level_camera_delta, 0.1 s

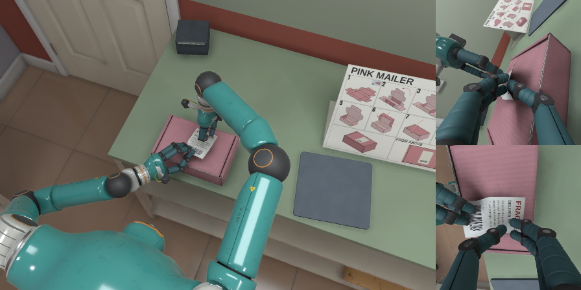R -58 1113 586, -6 99 -11, 35 12 93, 4, tips 0 -11 145, 12 10 147, -12 10 146. L -113 1121 525, 83 19 52, 10 87 -48, 0, tips 0 5 145, 12 -6 146, -12 -9 146. Base. Camera 1232, -2 90 44, 100 2 0

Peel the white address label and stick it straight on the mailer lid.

R488525502500500499500t500501500i500499500m500500500 L501500501500500500501t500496499i500504498m500504499
